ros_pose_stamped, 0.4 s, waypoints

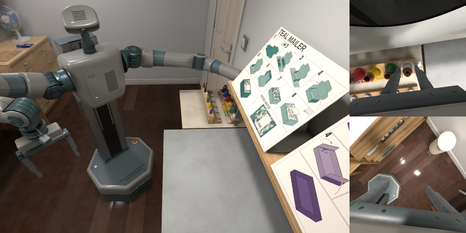R 436 -372 235, 0 0 -100, 0 -100 0, 128. L 657 588 57, 0 0 -100, 75 -66 0, 48. Base. Camera 1061 -334 856, -55 51 -66, 68 73 0
right_pose: {position: {x: 0.4362, y: -0.3723, z: 0.2352}, orientation: {x: -1.000, y: 0.000, z: 0.001, w: 0.001}}
right_gripper: {position: 0.1280}
left_pose: {position: {x: 0.6567, y: 0.5878, z: 0.0574}, orientation: {x: -0.912, y: -0.410, z: 0.001, w: 0.002}}
left_gripper: {position: 0.0482}
base: {forward: 0.0000, left: 0.0000, turn_left: 0.000}

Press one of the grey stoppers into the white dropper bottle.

right_pose: {position: {x: 0.4359, y: -0.3723, z: 0.2354}, orientation: {x: -1.000, y: 0.000, z: 0.000, w: 0.001}}
left_pose: {position: {x: 0.6232, y: 0.5514, z: 0.0495}, orientation: {x: -0.912, y: -0.410, z: 0.001, w: 0.002}}
base: {forward: -0.0001, left: 0.0001, turn_left: 0.000}
